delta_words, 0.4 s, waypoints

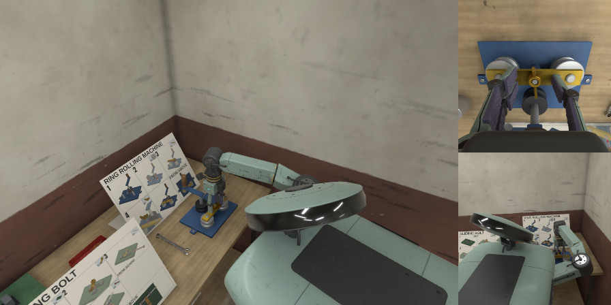R -58 916 931, 0 100 0, -52 0 -86, 56. Base. Camera 1843, 0 57 82, 100 0 0

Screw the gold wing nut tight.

R close 46
